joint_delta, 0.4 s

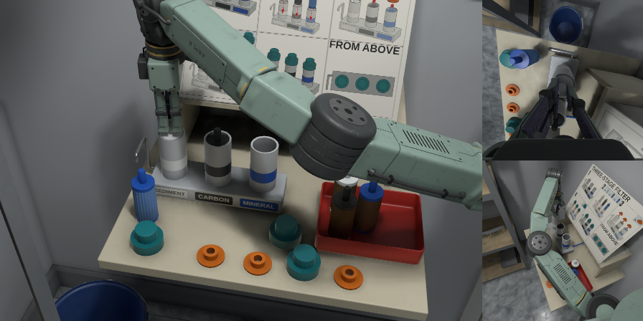R joints -39 112 86 62 71 103 131, 833 57 163, 0 0 -100, 38 -93 0, 13. Torso joints 557. Base. Camera 398 799 791, 28 -71 -65, -93 -38 1

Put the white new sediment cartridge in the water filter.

R497494502508503493497516 B500500500
